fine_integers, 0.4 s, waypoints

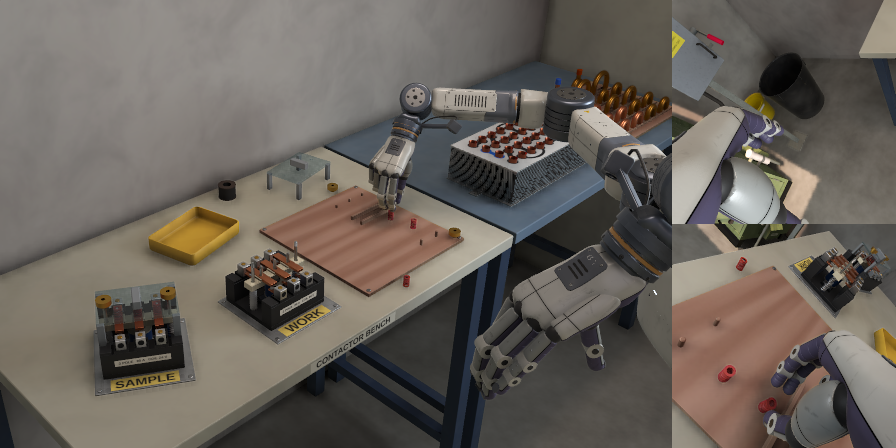R 432 -596 44, 3 4 -100, 64 77 5, 23, tips 15 28 125, 24 66 125, 7 66 125, -10 40 66, -21 39 60. L 527 337 390, 0 0 -100, -100 0 0, 96, tips 15 12 123, 21 -106 124, 4 -106 125, -13 -107 122, -28 -104 102. Base. Camera 836 896 904, -16 -84 -51, -99 17 3
43222,-59564,4370,10570,29422,720,2305,1505,2793,12456,2358,6569,12498,651,6628,12542,-997,4017,6612,-2147,3910,5993,52652,33696,39004,22213,-22201,4,9600,1506,1202,12308,2108,-10566,12423,400,-10619,12530,-1253,-10691,12154,-2813,-10437,10222,0,0,0

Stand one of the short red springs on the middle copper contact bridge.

43363,-59518,2183,10453,29486,910,1856,1510,3260,12408,2358,6479,12500,651,6428,12442,-998,4018,6513,-2136,3910,5900,52665,33682,39004,22213,-22202,2,9600,1506,1202,12308,2108,-10566,12423,400,-10619,12530,-1252,-10691,12154,-2813,-10437,10222,1,1,3
